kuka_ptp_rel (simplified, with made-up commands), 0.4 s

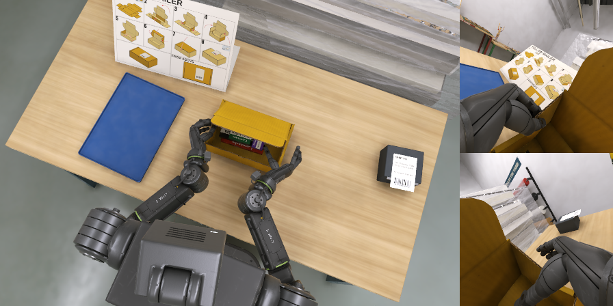R joints 0 12 -42 106 -63 -64 155, 502 -86 935, 90 35 -28, 36 -93 0, 81, tips 12 -10 103, 18 90 104, 4 89 105, -10 90 102, -23 85 87. L joints -8 13 -28 111 -59 -50 150, 505 148 937, 89 -37 -27, -38 -93 0, 0, tips 13 -30 104, 17 -43 106, 4 -43 105, -10 -44 102, -23 -44 91. Torso joints 808. Base. Camera 95 -60 2165, 26 9 -96, 37 -93 1

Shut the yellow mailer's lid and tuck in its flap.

R: PTP_REL {A1 -2.75, A2 11.27, A3 1.96, A4 11.74, A5 14.32, A6 3.42, A7 -11.92}
L: GRIP(0.0)
